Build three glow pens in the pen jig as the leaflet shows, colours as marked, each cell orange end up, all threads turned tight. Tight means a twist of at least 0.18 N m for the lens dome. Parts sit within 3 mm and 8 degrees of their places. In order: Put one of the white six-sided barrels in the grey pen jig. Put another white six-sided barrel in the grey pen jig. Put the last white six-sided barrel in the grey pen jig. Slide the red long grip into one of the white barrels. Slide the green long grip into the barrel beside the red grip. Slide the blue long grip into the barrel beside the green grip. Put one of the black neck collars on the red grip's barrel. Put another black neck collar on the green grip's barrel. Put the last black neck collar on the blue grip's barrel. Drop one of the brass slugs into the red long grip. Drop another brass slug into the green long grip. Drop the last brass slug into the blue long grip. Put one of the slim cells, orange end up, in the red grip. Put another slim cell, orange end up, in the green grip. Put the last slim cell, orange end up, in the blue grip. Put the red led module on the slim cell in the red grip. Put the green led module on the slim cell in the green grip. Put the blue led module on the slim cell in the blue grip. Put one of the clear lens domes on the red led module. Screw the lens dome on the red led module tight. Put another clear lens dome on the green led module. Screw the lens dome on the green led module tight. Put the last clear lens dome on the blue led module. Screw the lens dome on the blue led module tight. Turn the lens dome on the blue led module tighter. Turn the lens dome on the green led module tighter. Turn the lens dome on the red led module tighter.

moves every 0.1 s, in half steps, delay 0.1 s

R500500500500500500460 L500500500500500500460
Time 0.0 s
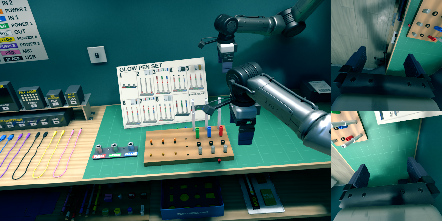C534 R554628517500600500500500600094e630594544 L545630408500600500500500600094e587589339

R512502486500502500460 L510510496500504500460
R532506467500508500460e520508495 L527526491500512500460
R556516446500514500460e532504502 L548546481500522500500
R576526435500518500460e547510497 L564560477500528500460
R588534435500520500460 L573568475500532500460
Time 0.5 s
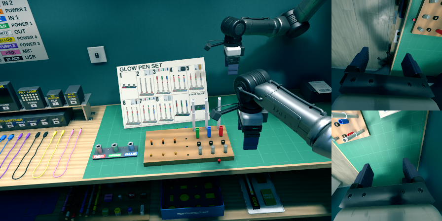C534 R562630510500600500506500600069e634595544 L551636406500600500510500599078e590590336

R593542438500520500468 L576570472500534500460
R597550451500522500500 L573568472500534500463
R598556464499522499500 L570566474500532500500
R597560474499524499500 L563558479500526500500
R595564478500524500500 L548546484500520500500
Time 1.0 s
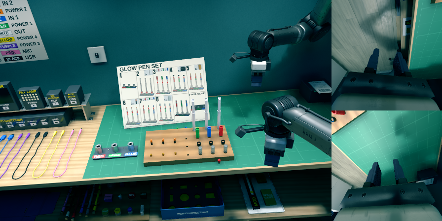C534 R586642496500600500525500597032e654600538 L570654399500600500538500592033e602593326

R585558482500520500500 L529526489500514500500
R565544487500514500500
R538526494500508500500 L501502499
R516510496500504500500 L497500500
hold
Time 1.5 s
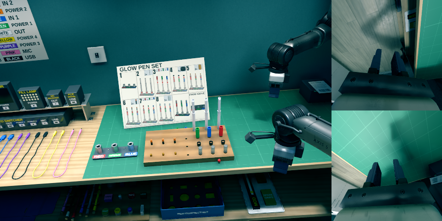C534 R602653492500600500538500592032e672598533 L575659396500600500546500589028e606594323

hold
hold
R500496500 L500494500
R500482500e500482500 L500482500e496480499
R499464501e500464500 L500464500e496462499
R499450501e500452500 L499450501e497452500
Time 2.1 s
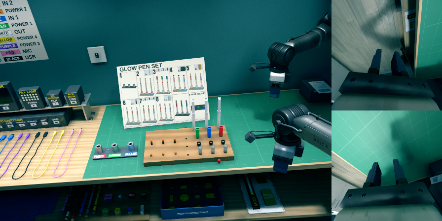C534 R603652492500600500539500592032e673597533 L575657396500600500546500589028e606593323

R500448500e500454503 L500446500e499454499
R501452499e500456503 L500450500e499456499
R500458500e500458500 L500458500e500458500
R500458500e501458499 L500460500e500458500
R500462500e501458499 L500464500e501458501
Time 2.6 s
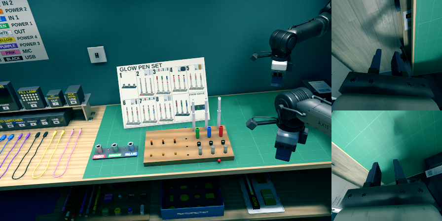C534 R602639492500600500539500592032e673586533 L575645397500600500546500589028e605581323

R500474500e500462497 L500474500e503462503
R500490500
L500498500
hold
hold
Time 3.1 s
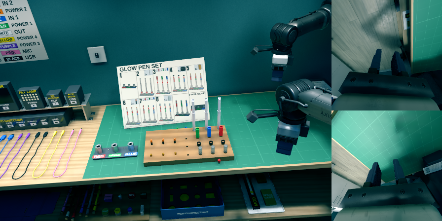C534 R602634492500600500539500592032e673579533 L574640397500600500546500589028e605574323

hold
B501500499
B503500493
L500500500 B507500485
B511500475
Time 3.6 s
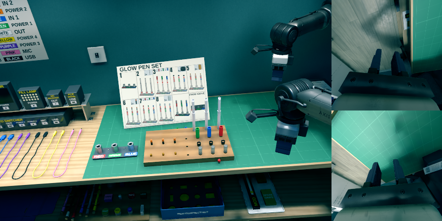C534 R603634493500600500540500592032e673579533 L573639397500600500547500588028e604574324

B515500465
B520501456
B524502448
B528502440
B531504433
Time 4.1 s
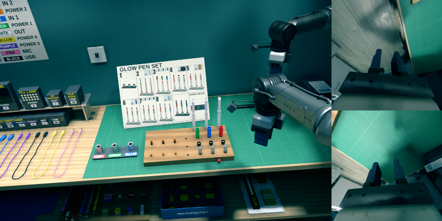C534 R603634499500600500551500586032e678579530 L562639408500600500557500582028e583574331

B534506428
B537508424
B539511419
B540515416
B540517414
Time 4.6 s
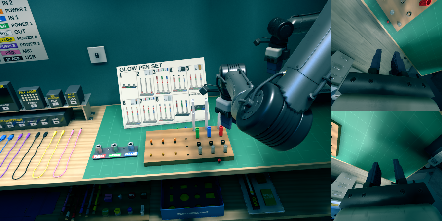C534 R605633508500600500571500570032e685579518 L542639431500600500577500564028e542574351

B540519413
B538521413
B535523416
B533524418
B529525422
